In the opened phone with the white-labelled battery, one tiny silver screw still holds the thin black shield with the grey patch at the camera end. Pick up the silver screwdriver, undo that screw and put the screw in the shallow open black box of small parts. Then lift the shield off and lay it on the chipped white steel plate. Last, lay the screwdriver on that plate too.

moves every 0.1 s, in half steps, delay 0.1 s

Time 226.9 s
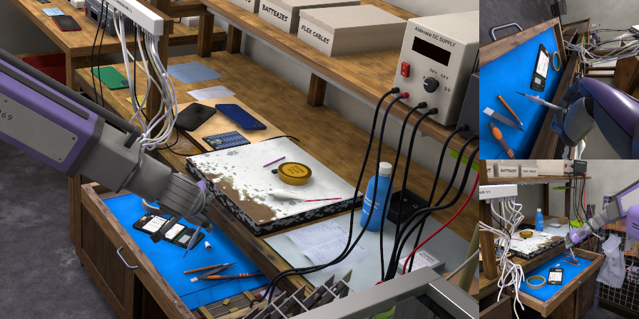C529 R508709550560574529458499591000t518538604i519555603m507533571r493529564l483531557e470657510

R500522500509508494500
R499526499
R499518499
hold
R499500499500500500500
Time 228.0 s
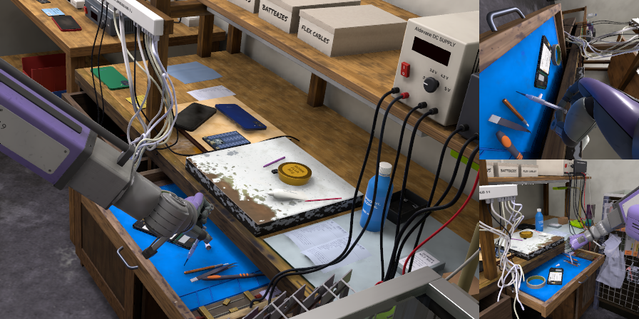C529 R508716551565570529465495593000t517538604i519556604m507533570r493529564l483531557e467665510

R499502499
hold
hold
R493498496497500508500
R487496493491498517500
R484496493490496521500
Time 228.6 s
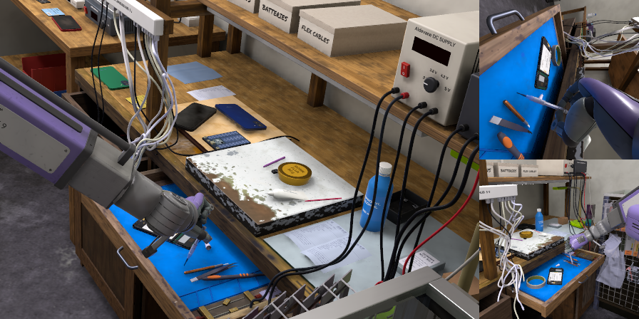C529 R508716550563573528465495593000t516538604i519556604m507533570r493529564l483531557e468665510

R484496493490496521500
R484498493489498523500t504508495
R483498491489498523500
R484498493489498523500
R483500494489498523500
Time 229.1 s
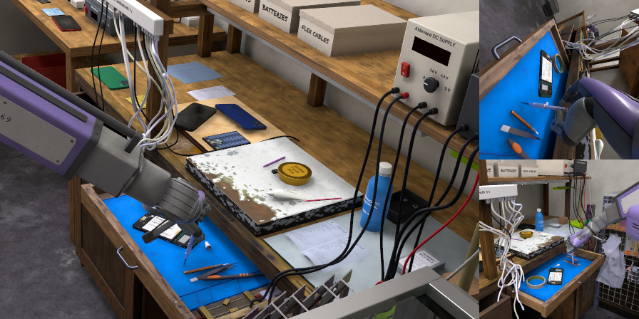C529 R503715548547586522463497593000t518538603i519556604m507533570r493529564l483531557e471659511

R483500494489498523500
R484500493490498524500
R492500494486498531500t499506498i501493495
R497500497481498538500i502493495
R500498500483500534500i501493495
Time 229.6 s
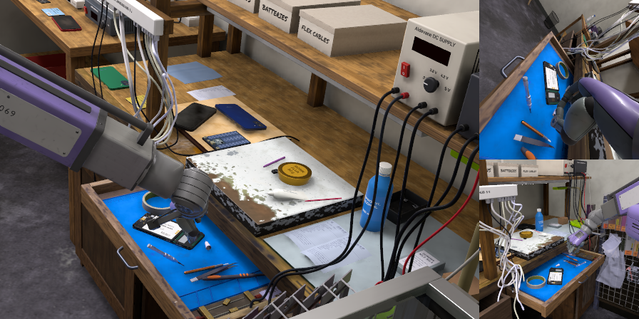C529 R499716547526596512462498593000t519542601i521552603m507533570r493529564l483531557e476656513

R499498499
hold
R499498499t501506497
Rt500502499i500496497m500499498r499500497l500500498
R499500499t500500501i500499498m500499499r499500498
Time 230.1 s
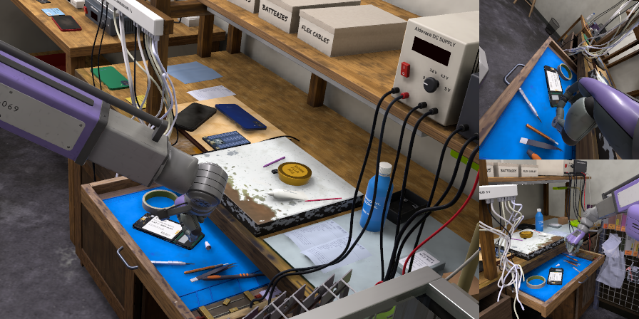C529 R499716547515599507463499593000t518542602i520552602m507533570r493529564l483531557e483655516

R496504499500504503500t500496502i500504500m500500505r499500503l500500502
R493510499499506507500t499491502i499510502m499502513r500501507l500500507
R490512499497508508500t499489502i498513502m500502511r499502513l500500511
R489510497497510508500t500490502i498510502m500503509
R489510497497510508500t501495500m500501503
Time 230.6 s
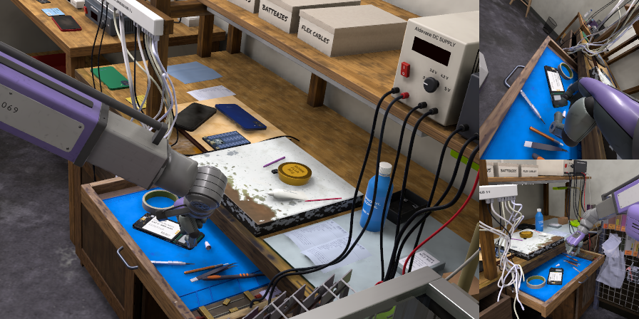C529 R498718547510599505467499594001t517533604i519563604m507534580r492529573l482531564e483657517

R490512499499508507500t500498499m500501503r500501503l500501502
R490514499499508507500t500500499m500501503r500501502l500501502
R490514499499508507500l500501504
R492514497497508508500m499501503
R492514497499508507500
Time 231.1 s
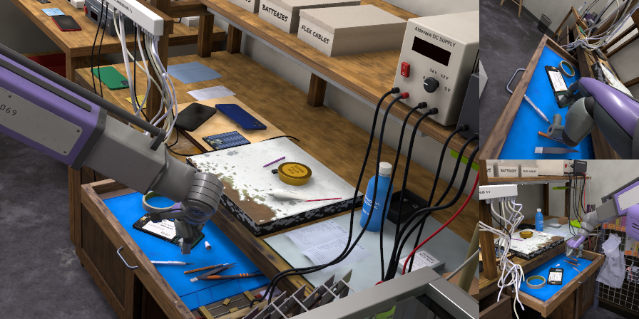C529 R495722547504600502474499597006t517530604i518566605m507535585r491531578l482532569e482660517

R490514499499508507500
R490512499497508508500
R490510499497510508500
R490508499497510508500
R490508499497510508500
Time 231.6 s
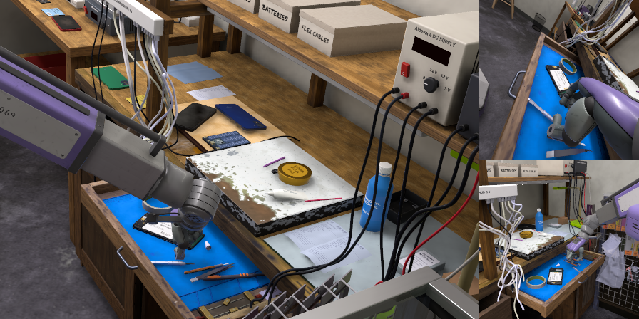C529 R493725546497600500482499598006t518530604i518566605m506536586r491531579l482532570e481663517

R490510499497510508500
R492514497499508507500
R493518499500506506500
R496518499
R497516497500502503500
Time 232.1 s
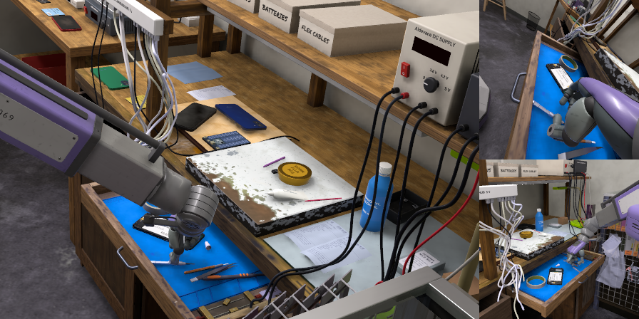C529 R490729546490600499489500599006t518530604i518566605m506536586r491531579l482532570e481666517

hold
R499502499
hold
hold
R499508499
R499518499t500501500
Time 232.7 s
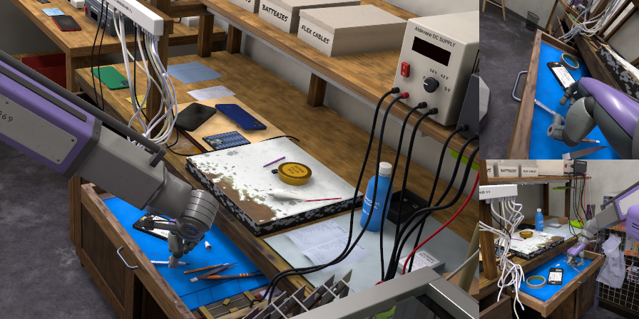C529 R490731546489599499490500599006t518530604i518566605m506536586r491531579l482532570e481668517

R499522499t501506498i501495498m500500498r500499497l500500499
R500518497t500501500i500500499m500501500r500500499l500500501
R500514497t501505498i501495498m500500498r500499497l500500499
R500508500t499498501i499501501m500501502r500501500l500500502
hold
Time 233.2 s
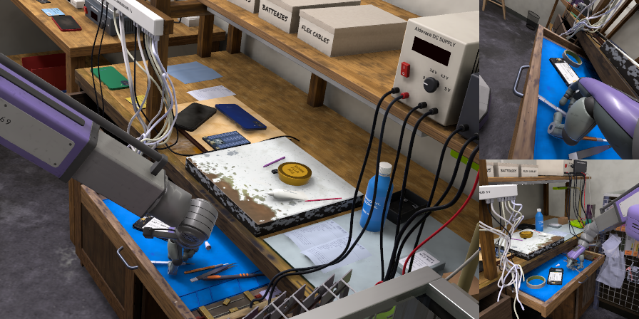C529 R490736546489599499490500599001t518534603i519563603m506536585r491531577l482532569e481673517

Rr500500501
Rt500498501i500502501
hold
Rr500500499
R499500499t500503500i500498500
R499502499t500504500i500496500
hold
Rt500504500i500496499
Ri500496499
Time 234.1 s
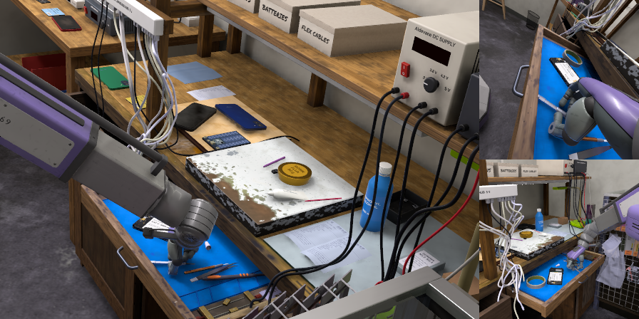C529 R490736546489599499490500599000t517534604i518562604m506537587r491532579l482532571e481673517

R500502497i501496499
R499500499t500502500i500496499l500501500
R500494500t500503500i501496499
R501486501i501496499
R501480501t500499500i500500501
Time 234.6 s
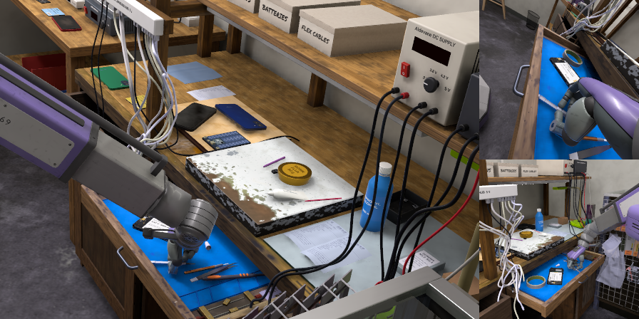C529 R490736546489599499490500599000t517537604i519557603m506537587r491532579l482532570e481673517

R500474500t500502498i500498499m500499498r500499498l501500499
R501472499t501505497i501496497m500498496r500499496l501499496
R503472494499496501500i501495497l502499496
R503474489496490507500t501505499i501496498m501498496r500499496l502499496
R501476482494484511500t500504499i500497499m501498496r500499496l502500496
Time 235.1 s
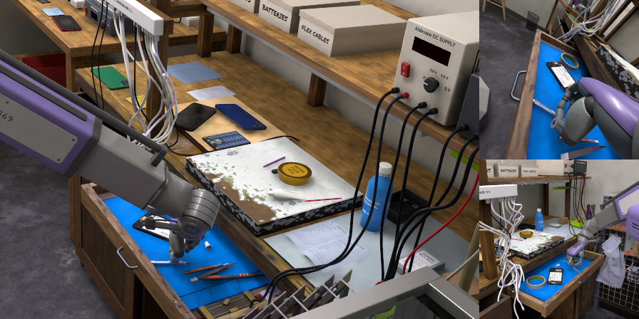C529 R491730546489599498489500599000t518541602i520553601m506535584r491531576l482532567e482668517

R502482479494482514500i500497499m500498496r500499496l501499496
R502488479493484513500t500504498i500496498m500499496r500499496l501499496
R501494482493484513500t500502500i500498499m500499496r500499496l500499496
R499498482494486511500t500501500i500499499m500499496r500499496l500500498
R499500484496488510500m500500497l500501500
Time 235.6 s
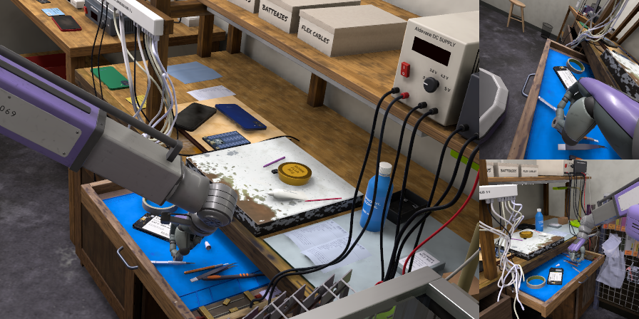C529 R491726541480597491475504597000t517542603i520552602m507533578r492529571l484530561e490665517

R500502486496488507500t500501499m500501499r500501498l500501502
R500502486496488507500m500501501r500501499l500501503
R500502486496488507500m500501502r500501500l500500503
R499502484497488508500l500500503
R499500484496486510500
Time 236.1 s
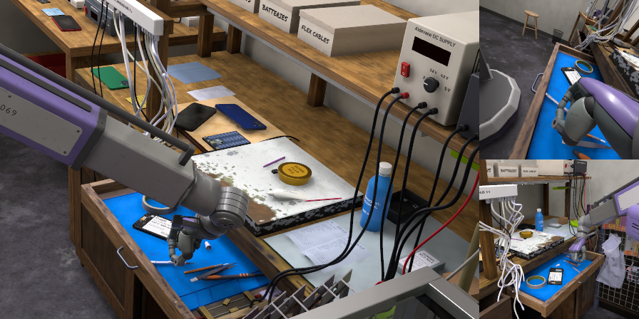C529 R491727538474595485464505593000t517541603i520553602m507533577r492530569l483531561e495667518

R499498482494484511500m500500501
R500496480493482513500
R500496480491482514500r500500499
R501498482491484514500
R501502482493486513500
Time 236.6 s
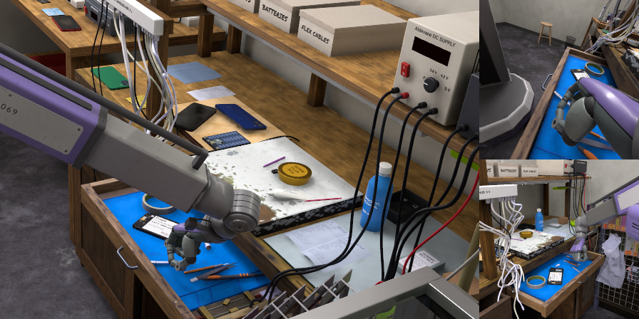C529 R491727533467591476451505587000t517541603i520553602m507534578r492530570l483531562e502669520

R500510486496488510500
R499520493497494506500
R499520496
R499512499
hold
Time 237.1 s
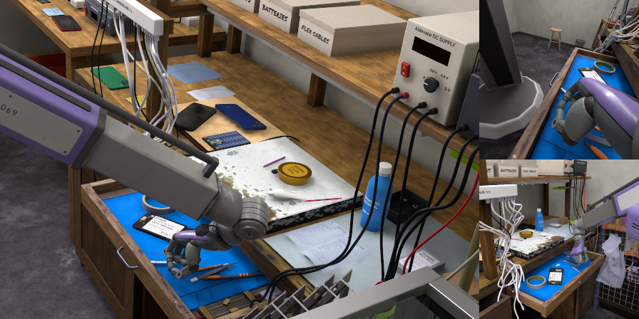C529 R491730530463588470444505583000t517541603i520553602m507534578r492530570l483531562e506674521

hold
hold
R499498504503504497500t501501500i500499500m500500501r499500500l501500502
R497496508504510493500t500497501i499504501m500501503r500500503l500500504
R497496514506512489500t500492502i498510502m500501506r500500505l500500505
R496496516507514487500t499491502i498511502m500501506r500500505l500500505
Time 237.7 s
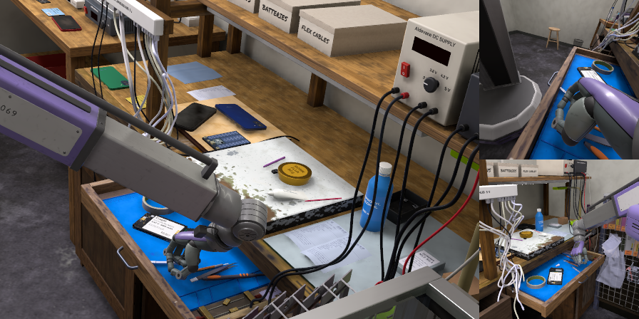C529 R491731531464589472447505585000t517540603i520554603m507534579r492530572l483531564e505674521

R497496517507514487500t501493501m499501505r500501503
R496496516507514487500t500496500m499501503r500501502l500501502
R497496514506514489500t501499499m500501502r500501502l500501502
R497498511506514489500m500501501
R499500510506514489500m500501501l500501502
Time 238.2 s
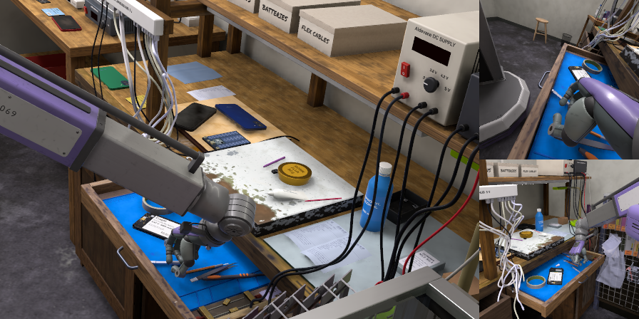C529 R491730536470594481458505591004t517531605i518564605m506535586r492531577l482531569e499671519

R497500511507512490500
R496498513507512490500
R496498513506512489500
R496496516506514489500
R497492517507516487500
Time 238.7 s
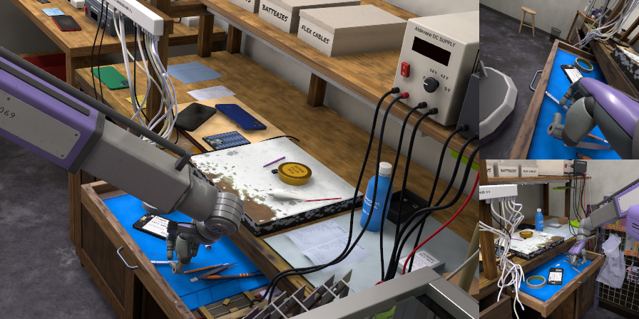C529 R491730539476596488468504595004t518531604i518565605m506536587r492531579l482532570e492669518

R497492520509516486500
R497492520509516486500
R497498520507516487500
R497504514504514490500
R497510508503508494500
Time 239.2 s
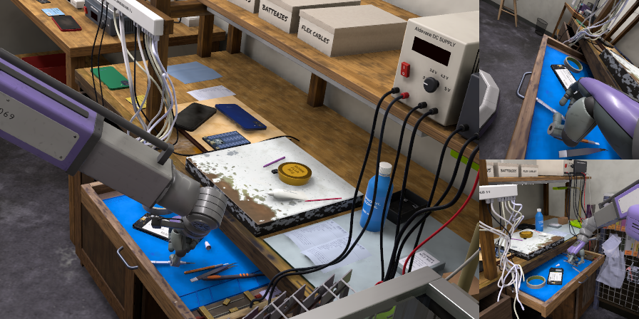C529 R491729545487599497482501598004t518531604i518565605m506536587r492531579l482532570e484667517

R499514501
R500510500501500499500
hold
hold
hold
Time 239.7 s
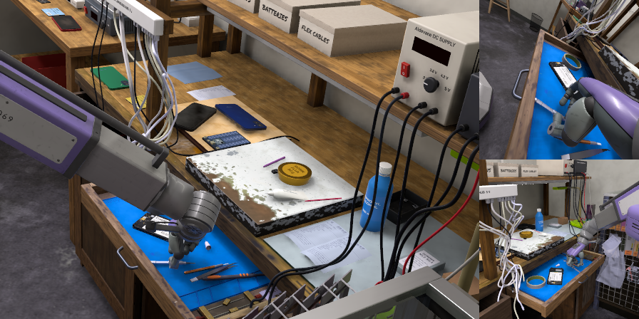C529 R490732546490599498486500599004t518531604i518565605m506536587r492531579l482532570e482669518

R499508499
R499518499
R499522499
R499518499
R500510497
R500504497
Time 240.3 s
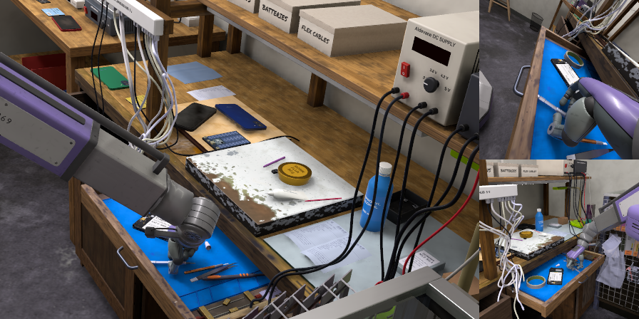C529 R490736546490599498486500599004t518531604i518565605m506536587r492531579l482532570e482673518

Ri500500501
Rt499499500
hold
R499504499
hold
Rt500503501i500498501
Rt500504500i500496500
hold
R500504497t500504500
Ri500496500
